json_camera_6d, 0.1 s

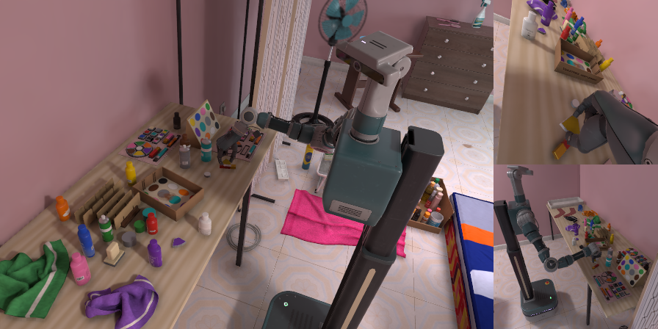R -89 -14 1522, -8 79 60, -88 23 -42, 17, tips 15 24 124, 15 68 125, 7 45 65, -10 42 58, -21 41 52. Base. Camera 988, 9 -79 -61
{"arm": {"position": [-0.089, -0.014, 1.522], "rotation": [0.477, 0.562, -0.676, -0.875, 0.232, -0.424], "gripper": 0.017, "thumb": [0.015, 0.024, 0.124], "index": [0.015, 0.068, 0.125], "middle": [0.007, 0.045, 0.065], "ring": [-0.010, 0.042, 0.058], "little": [-0.021, 0.041, 0.052]}, "base": [0.000, 0.000, 0.000]}

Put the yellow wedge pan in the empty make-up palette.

{"arm": {"position": [-0.085, -0.030, 1.539], "rotation": [0.200, 0.609, -0.767, -0.977, 0.059, -0.207], "gripper": 0.002, "thumb": [0.016, 0.031, 0.123], "index": [0.016, 0.062, 0.124], "middle": [0.007, 0.045, 0.065], "ring": [-0.010, 0.041, 0.059], "little": [-0.021, 0.041, 0.052]}, "base": [0.000, 0.000, 0.000]}
